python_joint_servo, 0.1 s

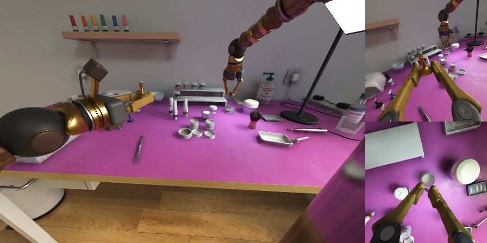R joints 119 59 17 55 -60 -54 -124, 467 -690 116, 7 -24 -97, -96 -29 0, 10. L joints 53 11 103 89 45 3 7, 477 -204 183, 31 -95 0, -95 -31 0, 22. Torso joints 435. Camera 157 -62 282, 65 -60 -47, -67 -74 1
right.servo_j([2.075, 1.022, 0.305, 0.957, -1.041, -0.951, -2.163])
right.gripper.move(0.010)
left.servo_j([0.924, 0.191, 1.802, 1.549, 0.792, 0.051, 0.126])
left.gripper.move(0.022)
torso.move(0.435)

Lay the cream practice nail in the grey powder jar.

right.servo_j([1.979, 1.024, 0.341, 0.893, -1.005, -0.912, -2.225])
right.gripper.move(0.007)
left.servo_j([0.924, 0.191, 1.802, 1.548, 0.792, 0.050, 0.127])
left.gripper.move(0.011)
